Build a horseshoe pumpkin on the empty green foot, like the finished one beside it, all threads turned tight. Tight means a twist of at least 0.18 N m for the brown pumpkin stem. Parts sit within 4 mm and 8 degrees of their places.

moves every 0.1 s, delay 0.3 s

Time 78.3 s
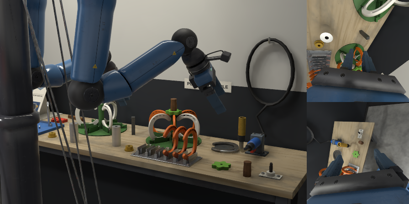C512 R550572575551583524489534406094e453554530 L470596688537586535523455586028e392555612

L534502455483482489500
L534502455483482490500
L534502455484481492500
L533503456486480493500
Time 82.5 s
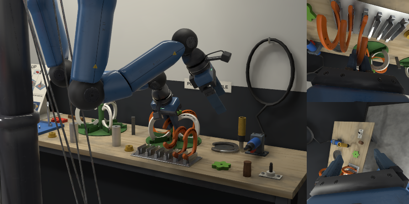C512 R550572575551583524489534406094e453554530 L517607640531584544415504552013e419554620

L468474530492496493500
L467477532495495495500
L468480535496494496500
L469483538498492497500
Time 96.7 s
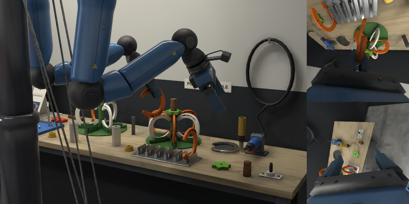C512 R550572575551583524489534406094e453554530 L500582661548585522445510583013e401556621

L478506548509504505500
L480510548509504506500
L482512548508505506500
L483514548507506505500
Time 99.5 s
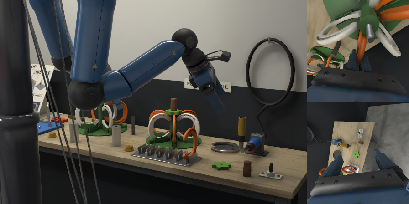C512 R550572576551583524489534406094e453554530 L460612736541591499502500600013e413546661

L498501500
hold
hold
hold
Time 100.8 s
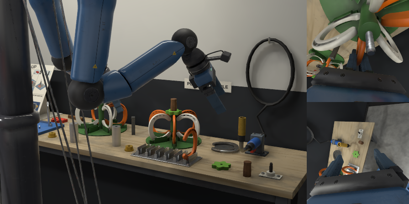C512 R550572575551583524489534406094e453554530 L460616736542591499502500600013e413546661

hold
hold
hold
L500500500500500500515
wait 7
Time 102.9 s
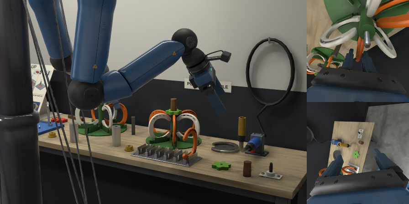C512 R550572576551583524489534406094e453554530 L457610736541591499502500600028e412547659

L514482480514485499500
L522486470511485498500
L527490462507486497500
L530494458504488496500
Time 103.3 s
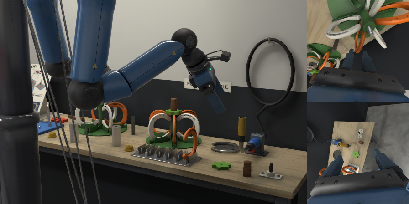C512 R550572576551583524489533406094e453554530 L456601734538591518488486598028e409552647

L531497458501490494500
L532499458497492493500
L532500457495493493500
L532500456493494493500
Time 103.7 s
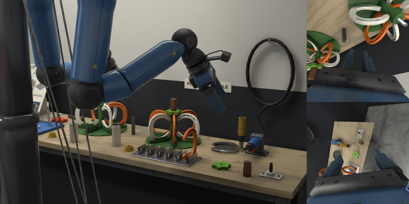C512 R550572575551583524489534406094e453554530 L467596718536586537466475591028e405556628

L532500455492495493500
L532501455492495493500
L532501455491495493500
L532501456490495494500
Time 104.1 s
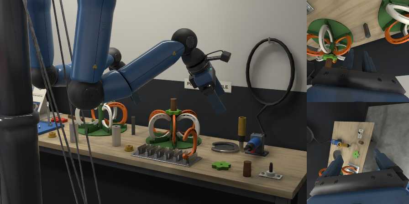C512 R550572576551583524489534406094e453554530 L481596699540584536454484587028e401556621

L532501456490495495500
L532501455489495495500
L533501455489495496500
L532501455489495497500
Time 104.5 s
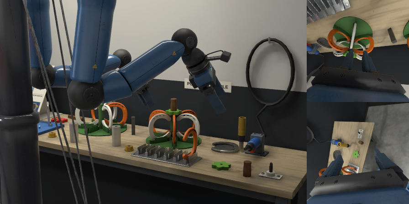C512 R550572575551583524489534406094e453554530 L495596679545584529446500584028e400556621

L532502456489495499500
L531502456489494502500
L531502456490493504500
L530504456490492508500
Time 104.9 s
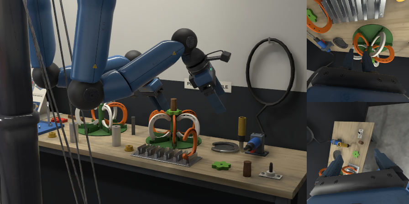C512 R550572575551583524489534406094e453554530 L508596661548585521440514579028e405556622

L528505457489492512500
L523505462490491517500
L517506469492491520500
L510506480494493519500
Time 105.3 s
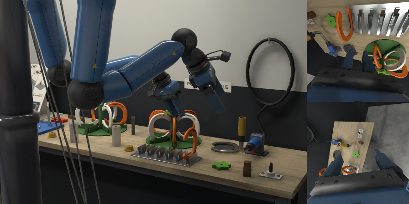C512 R550572575551583524489534406094e453554530 L523598639541591512430523567028e420554623

L503506489495495516500
L499504496496496511500
L498501499498498506500
L498500500499499503500
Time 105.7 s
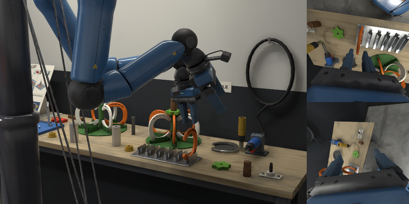C512 R550572575551583524489534406094e453554530 L531601625513599504417509555028e443546622

L499500499499500502500
hold
hold
hold
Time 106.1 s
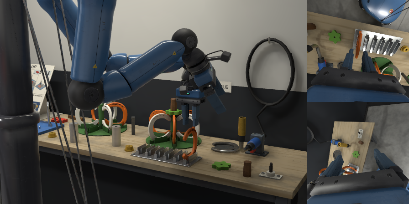C512 R550572576551583524489534406094e453554530 L531602624501600500414501552028e450542622

hold
hold
hold
L500501500
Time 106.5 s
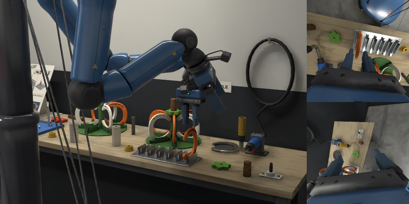C512 R550572575551583524489534406094e453554530 L531602624500600500415500552028e451541622

hold
L500500501
hold
L499500500
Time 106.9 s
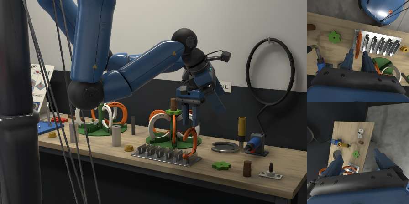C512 R550572575551583524489534406094e453554530 L531603624500600500415500552028e451541622

hold
L500504500
L500511500500499501500
L501519500
L501526500
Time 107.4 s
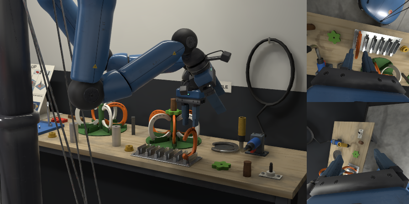C512 R550572575551583524489534406094e453554530 L530603624500600500415500552028e450541622

L500526500501500500500
L500520500
L500512500
L499505500
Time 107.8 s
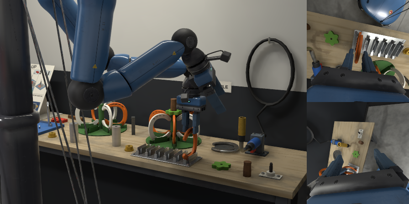C512 R550572575551583524489534406094e453554530 L531611624499600500414499551028e452540622

hold
hold
hold
L500500500500500500472
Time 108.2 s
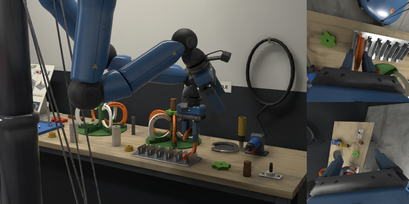C512 R550572575551583524489534406094e453554530 L531617624499600501414499551028e454539622

hold
hold
hold
hold
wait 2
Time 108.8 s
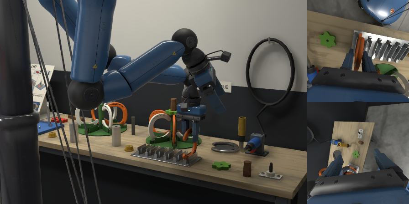C512 R550572575551583524489534406094e453554530 L531617624499600501414499551028e453539622

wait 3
L500491500
L500483500
L501481500499498498500
L500482500499496495500
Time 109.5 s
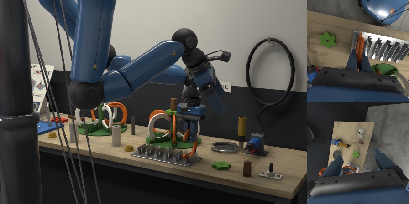C512 R550572575551583524489534406094e453554530 L531617624499600501414499551013e453539622

L499485502499491489500
L496490504498486484500
L489491508497482482500
L482489512496480482500
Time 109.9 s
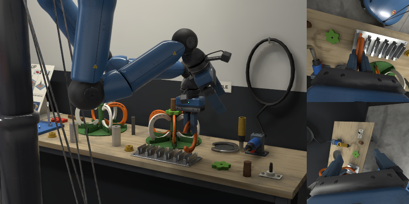C512 R550572575551583524489534406094e453554530 L531610624503600500413502548013e450542622

L475488516496479484500
L470488519496478485500
L466489523496476487500
L462489526495475490500
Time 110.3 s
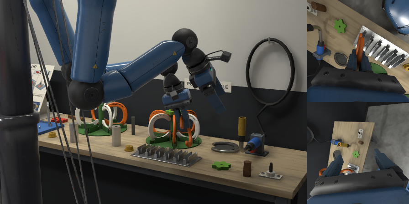C512 R550572575551583524489534406094e453554530 L525605628531595500407531520013e430551623

L459489527494475492500
L458490529494475494500
L458491531495475495500
L458492532495475496500
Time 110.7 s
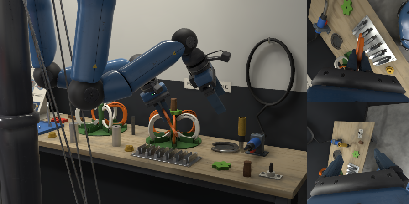C512 R550572575551583524489534406094e453554530 L509600639547588508414547483013e406556622

L459493532495475496500
L459494533495475497500
L459495534495474498500
L459495535495474498500
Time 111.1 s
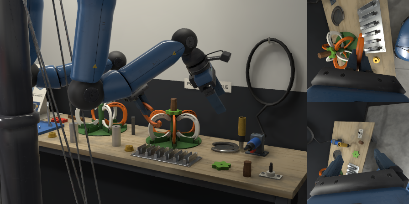C512 R550572576551583524489534406094e453554530 L490596653548586518431550448013e388555617

L459496535495474498500
L459497536495473499500
L459498536495473499500
L460499535496473499500
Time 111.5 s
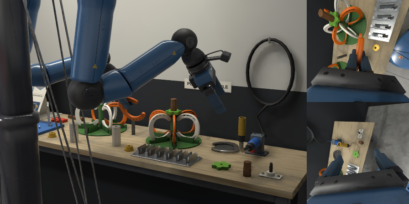C512 R550572575551583524489534406094e453554530 L472594668543586529460547421013e380553608

L461499534496473500500
L461500534495473500500
L462502534494474500500
L463503534493474500500
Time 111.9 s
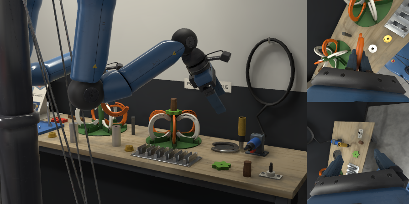C512 R550572575551583524489534406094e453554530 L456594681533587537492541409013e383552601

L466506534492474500500
L469509534491474500500
L476512535489475500500
L483514536488476499500
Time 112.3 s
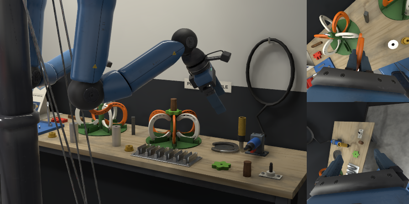C512 R550572575551583524489534406094e453554530 L437595698516591538535531411013e392554603

L491516534487477498500
L497516528487479498500
L500513518488482499500
L500509509491486499500
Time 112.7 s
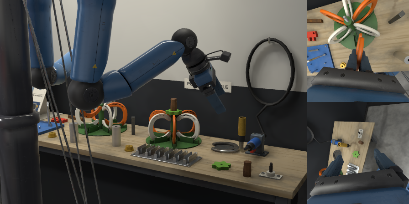C512 R550572575551583524489534406094e453554530 L427601713505597525567515427013e401556620

L501505503494491499500
L501502500496495499500
L500501500498497499500
L500501500
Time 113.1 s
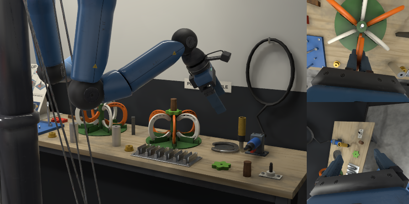C512 R550572576551583524489533406094e453554530 L427607720503599510582503443013e405554637

L500499501500499500500
hold
hold
L500499499
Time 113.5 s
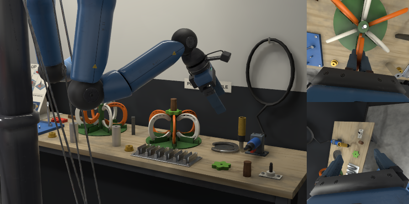C512 R550572575551583524489534406094e453554530 L427608721504600507585500448013e406554639

hold
hold
L501505500
L501511501
L501514502
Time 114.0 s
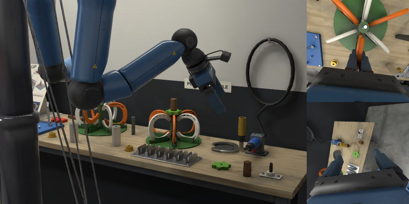C512 R550572576551583524489534406094e453554530 L427608721504600507586500449013e406554639

L501514502
L501511501
L501507500
L500504500
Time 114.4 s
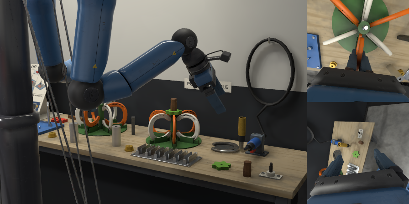C512 R550572576551583524489534406094e453554530 L428612721504600506586500449013e406554640

L500502500
hold
hold
L500501500500501500515
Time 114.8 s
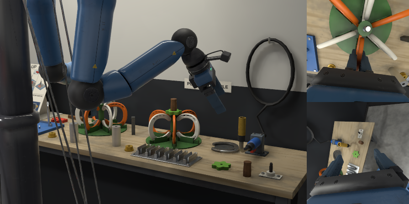C512 R550572575551583524489534406094e453554530 L428617721504600506586500449013e406554640

hold
hold
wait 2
L500500500
hold
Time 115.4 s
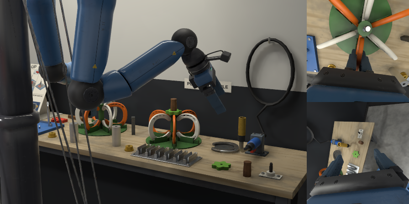C512 R550572575551583524489534406094e453554530 L428617721504600506585500448021e406554640

hold
R500503502502504502486 L500492499
R500508505505508503500 L499484499
R500513508509513505500 L499478499
R500517510511517507500 L499476499501500499500
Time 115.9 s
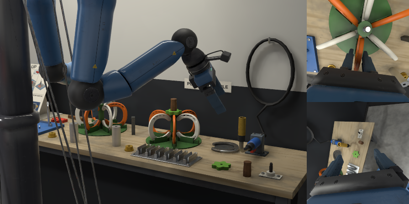C512 R550572575551583524489534406094e453554530 L428617722504600506585500448028e406554640

R500520512513520508500 L500475500507501498500
R500521513514521509500 L500473500514503498500
R499521514514521509500 L500467497519506498500
R499521513514522508500 L500460494523507498500
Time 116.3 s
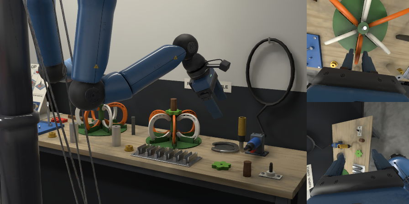C512 R550577579549584524469543415080e454554530 L428609721504600507585500448028e406554639

R500521513515522508500 L499455490522509498500
R500521513515522509500 L498452486518510500500
R500521514514522509500 L498452484513510502500
R500521515514522509500 L499454484509510503500
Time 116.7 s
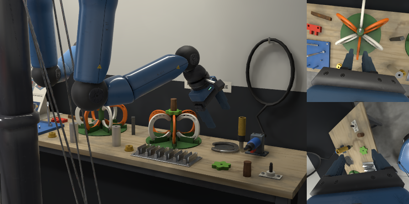C512 R550586584547585526442552437080e456554529 L428596721508595529582510444028e402556625

R500521515514522509500 L499458485506510503500
R500521514514522509500 L499463486504509504500
R500521514514522509500 L499472490503506503500
R500520514514523509500 L499482493502504502500
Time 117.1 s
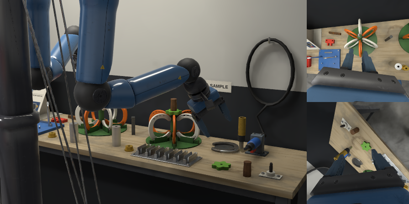C512 R550596590545584529419552473080e458555530 L427575714514585550573526437028e399555613

R500520514513523508500 L499491496
R500521513513522508500
R501521513513522509500
R502520514513523509500
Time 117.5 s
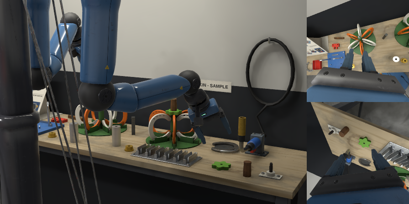C512 R550606598544584532410540519080e461555531 L426560708516583554563534430028e399555612

R502520513513523508500
R503519511512522507500
R503515508510519506500
R503511505508515504500 L500500500
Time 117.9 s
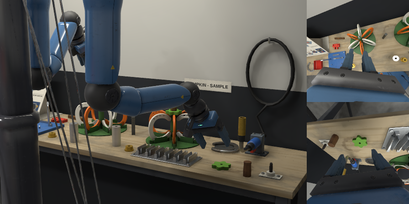C512 R551616604544583533419521555080e464556533 L426559708516583554563534430028e399555612

R503507504506510503500
R502504502503506502500
R502502500501503501500
R501501500501502500500
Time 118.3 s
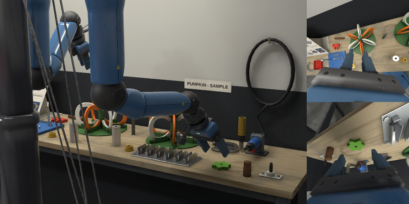C512 R552623608547582533438504578080e468556536 L426559708516583554563534430028e399555612

R500500500501501500500
hold
hold
R503506500500501500500
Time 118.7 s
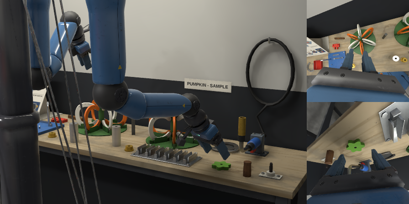C512 R553624608548582532443500582080e468556537 L426559708516583554563534430028e399555612

R506512500
R509516501499501501500
R510518503
R509515504500501500500
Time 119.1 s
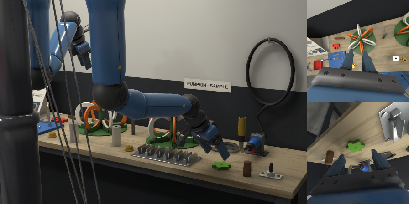C512 R554625608548582532444500583080e469556537 L426559708516583554563534430028e399555612

R506511504
R503506502
hold
hold
